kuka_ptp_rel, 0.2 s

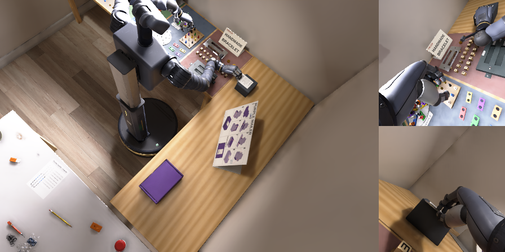R joints 33 10 -46 46 -58 -99 106, 590 -368 78, 17 -82 -55, 24 -50 83, 0, tips 16 42 122, 21 58 125, 4 57 124, -13 57 121, -27 59 109. L joints 59 48 -71 111 59 -56 28, 517 116 203, -6 -9 -99, -81 58 0, 25, tips 15 -27 124, 21 -67 125, 4 -67 125, -12 -67 122, -27 -70 109. Torso joints 761. Base. Camera -498 -670 1683, 32 17 -93, 68 -72 10

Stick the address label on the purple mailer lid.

R: PTP_REL {A1 0.04, A2 -0.03, A3 0.00, A4 -0.12, A5 0.02, A6 0.06, A7 0.04}
R: GRIP(0.0)
R: SET_index({index_x -0.7, index_y -1.9, index_z -0.4})
R: SET_middle({middle_x 0.0, middle_y -1.3, middle_z 0.0})
R: SET_ring({ring_x 0.0, ring_y -1.7, ring_z 0.1})
R: SET_little({little_x 0.0, little_y -1.7, little_z 0.1})
L: PTP_REL {A1 0.01, A2 -0.05, A3 -0.01, A4 -0.07, A5 0.01, A6 -0.01, A7 -0.02}
L: GRIP(24.7)
